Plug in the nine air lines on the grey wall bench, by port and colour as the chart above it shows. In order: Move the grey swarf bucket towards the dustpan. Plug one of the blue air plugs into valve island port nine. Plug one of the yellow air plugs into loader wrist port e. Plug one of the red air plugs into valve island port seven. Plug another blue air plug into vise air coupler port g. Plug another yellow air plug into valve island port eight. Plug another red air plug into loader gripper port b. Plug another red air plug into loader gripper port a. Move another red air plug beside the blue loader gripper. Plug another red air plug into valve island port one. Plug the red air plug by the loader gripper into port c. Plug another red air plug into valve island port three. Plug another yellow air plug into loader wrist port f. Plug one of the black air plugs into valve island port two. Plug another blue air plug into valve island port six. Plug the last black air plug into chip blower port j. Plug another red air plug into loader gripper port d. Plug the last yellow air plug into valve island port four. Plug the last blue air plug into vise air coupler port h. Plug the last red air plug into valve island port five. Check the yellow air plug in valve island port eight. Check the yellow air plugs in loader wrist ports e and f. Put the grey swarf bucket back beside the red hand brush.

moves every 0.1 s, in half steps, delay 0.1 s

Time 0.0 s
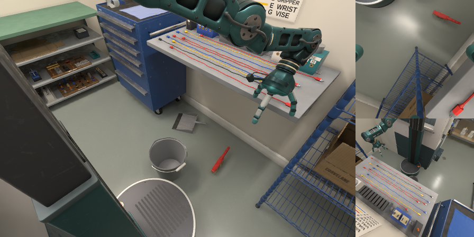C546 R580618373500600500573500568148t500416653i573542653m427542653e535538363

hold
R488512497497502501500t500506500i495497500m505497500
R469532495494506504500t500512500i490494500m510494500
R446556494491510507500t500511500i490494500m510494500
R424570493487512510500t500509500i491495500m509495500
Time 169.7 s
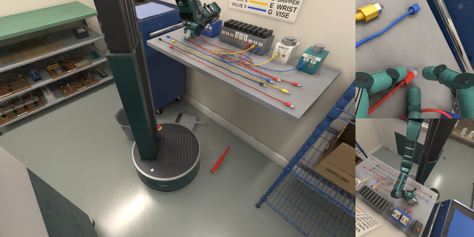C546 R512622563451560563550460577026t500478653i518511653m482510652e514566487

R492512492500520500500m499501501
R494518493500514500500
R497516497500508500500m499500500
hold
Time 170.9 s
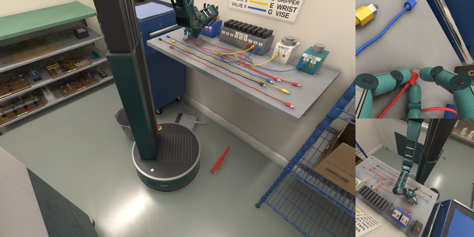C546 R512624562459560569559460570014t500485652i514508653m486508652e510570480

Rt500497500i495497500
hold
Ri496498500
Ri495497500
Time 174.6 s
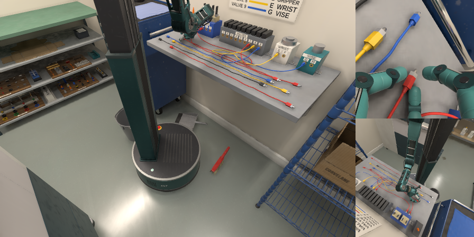C546 R506622558461561570561460568026t500479652i518511653m482511653e504573474

R504500500500484500500
R506502502500480500500
R507504503500478500500
R506512501500484500500
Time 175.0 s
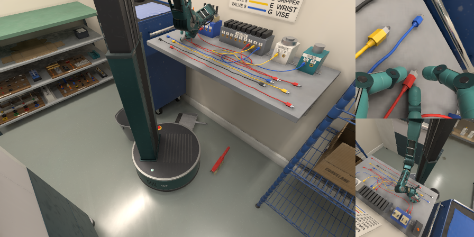C546 R506623558454560565554460575026t500479652i518511653m482511653e508571480

R503518499500490500500
hold
R499514497
Rt500497502
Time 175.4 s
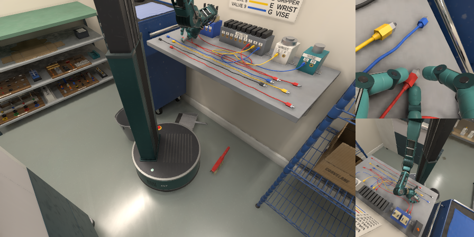C546 R507624558449559563548459578022t500481651i518511653m484509652e510569482

Rt500496502m497502501
Rt500498502i497499500m500500501
Rt500501502i496497500m502499501
Rt500502502
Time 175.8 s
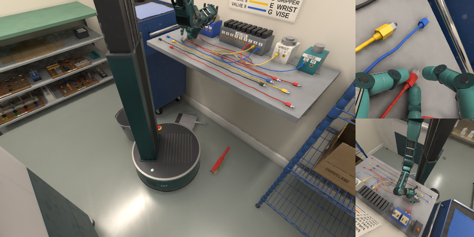C546 R507624558449560562548460578021t500483651i517510653m484509651e510569482

Rt500502501i495497500m502499501
Rt500497501i495497500m498501501
Ri495497500
Ri495497500
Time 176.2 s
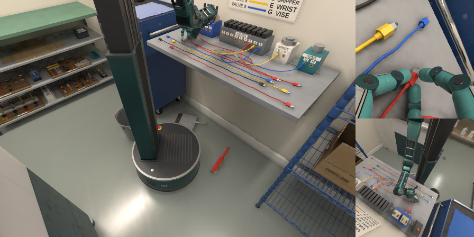C546 R507624558449560562548460578013t500485652i512507653m486508652e510569482

Ri495497500
R500510500i495497500
Ri495497499
Ri495497499
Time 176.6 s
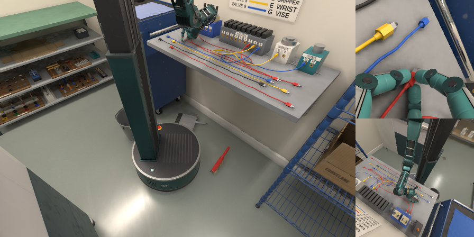C546 R507624558450560562548460578010t500485651i507504653m486508652e510569482

Rt500502499i493496496m504497498
Rt500514493i479488484m518489489
Rt500516492i478487482m521488487
Rt500510495i483490487m514492492
Rt500509496i483490488
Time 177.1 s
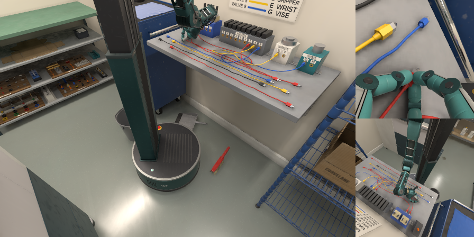C546 R507624559449559563548460578003t500488650i504503652m489506650e510569482

Rt500510495i482490487m514492492
Ri481489486m515492491
hold
Rt500511494i501501500m516491490
R501512498496502498500i508505503
Ri512507504
R501510498i513508505
Ri503502502m515491491
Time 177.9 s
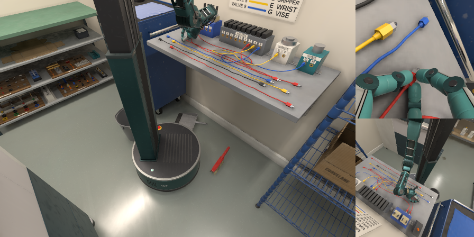C546 R507624558450560562548460578009t500488650i512507655m490506650e510569482

Ri495497499
hold
hold
hold
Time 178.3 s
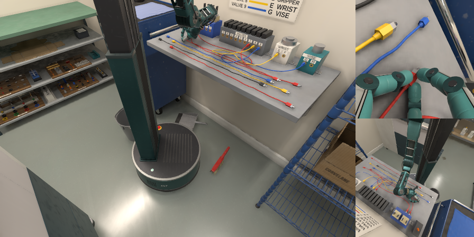C546 R507624558450560562548460578007t500488650i510506655m490506650e510569482

hold
R501492498
R501474498498502499500
R498460499503504497500
R498464499508506497500i499499499
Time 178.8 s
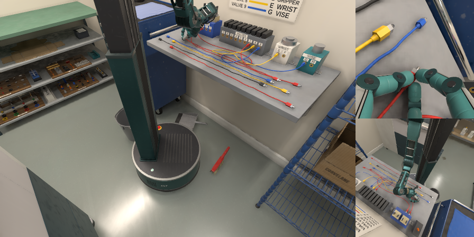C546 R507621558451561562549460577006t500489649i509505655m490506651e509570481

R496478498507506499500
hold
hold
hold
